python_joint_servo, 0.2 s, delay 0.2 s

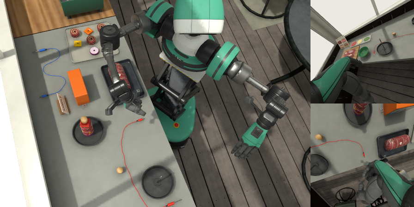R joints 103 19 -80 71 -63 96 -35, 496 56 258, -20 83 -52, -15 -55 -82, 11, tips 17 27 105, 18 63 107, 6 44 74, -10 40 66, -22 39 59. L joints -34 77 85 111 90 -98 9, 357 478 334, 0 0 -100, -100 0 0, 96, tips 15 12 123, 21 -106 124, 4 -106 125, -13 -107 122, -28 -104 102. Torso joints 266. Base. Camera 926 303 1422, -40 -18 -90, -60 80 10
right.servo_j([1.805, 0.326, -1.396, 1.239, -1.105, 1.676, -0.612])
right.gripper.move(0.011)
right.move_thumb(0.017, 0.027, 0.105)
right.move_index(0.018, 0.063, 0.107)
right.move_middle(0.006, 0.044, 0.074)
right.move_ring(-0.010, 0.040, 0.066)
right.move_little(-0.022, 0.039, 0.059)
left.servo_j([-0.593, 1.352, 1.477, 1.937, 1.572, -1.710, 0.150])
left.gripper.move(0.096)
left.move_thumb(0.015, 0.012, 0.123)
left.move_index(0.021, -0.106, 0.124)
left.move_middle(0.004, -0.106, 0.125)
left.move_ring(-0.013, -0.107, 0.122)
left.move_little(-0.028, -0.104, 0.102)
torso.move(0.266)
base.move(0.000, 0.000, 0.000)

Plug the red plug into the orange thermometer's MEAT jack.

right.servo_j([1.762, 0.310, -1.443, 1.155, -0.976, 1.682, -0.099])
right.gripper.move(0.013)
right.move_thumb(0.017, 0.027, 0.106)
right.move_index(0.017, 0.067, 0.107)
right.move_middle(0.006, 0.044, 0.075)
right.move_ring(-0.009, 0.040, 0.066)
right.move_little(-0.021, 0.039, 0.060)
